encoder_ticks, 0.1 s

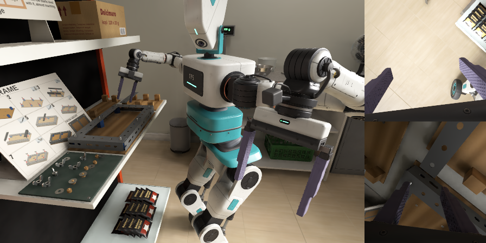R joints 84 98 -70 122 -80 76 -61, 395 -391 74, 38 21 -90, -93 11 -36, 59. L joints 87 129 -61 124 102 -97 18, 208 544 121, 25 9 -96, 36 -93 0, 128. Torso joints 318. Base. Camera 500 806 435, -33 -86 -40, -93 36 -1
3008,3168,1246,3440,1139,2912,1349,59,3042,3517,1359,3454,3214,944,2256,128,318,0,0,2048

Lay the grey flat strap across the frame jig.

2996,3196,1246,3358,1204,2948,1330,59,3042,3517,1359,3455,3214,944,2257,128,318,0,0,2048
